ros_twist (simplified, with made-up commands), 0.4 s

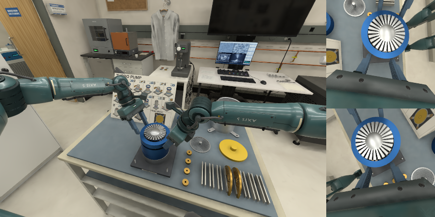R 453 58 157, 15 42 -90, 94 -34 0, 52. L 501 193 162, -14 -42 -90, -94 33 0, 52. Base. Head 11 34. Camera 116 18 547, 81 16 -57, 20 -98 0

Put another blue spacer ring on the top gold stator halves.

right_twist: {linear: {x: 0.000, y: -0.001, z: -0.028}, angular: {x: 0.00, y: 0.00, z: 0.00}}
right_gripper: {position: 0.050}
left_twist: {linear: {x: 0.000, y: 0.001, z: -0.028}, angular: {x: 0.00, y: 0.00, z: 0.00}}
left_gripper: {position: 0.050}
cmd_vel: {linear: {x: 0.000, y: 0.000}, angular: {z: 0.000}}
head: {pan: 0.00, tilt: 0.00}
